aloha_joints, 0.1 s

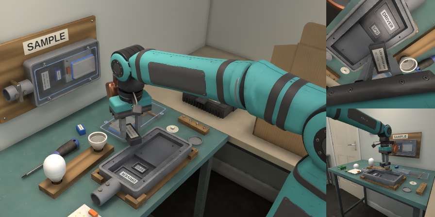R joints -15 -14 118 -1 75 16, 496 113 112, 1 -1 -100, 1 100 -1, 35. Camera -263 468 751, 71 -43 -55, -49 -87 5
[-0.258, -0.238, 2.058, -0.009, 1.311, 0.273, 0.32]

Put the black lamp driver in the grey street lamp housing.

[-0.376, -0.320, 2.135, -0.001, 1.324, 0.081, 0.23]
